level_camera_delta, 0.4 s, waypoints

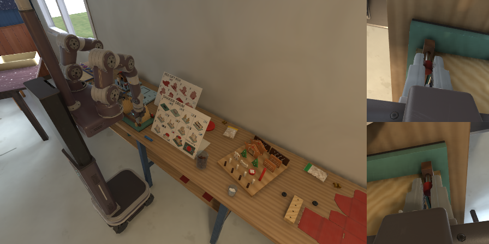R -328 907 1062, -14 98 14, -65 1 -76, 13. L -515 907 1222, 15 98 -13, 65 0 76, 13. Base. Camera 993, 0 65 76, 100 0 0

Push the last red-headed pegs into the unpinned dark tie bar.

R499512500500500500487 L500512499500500500487
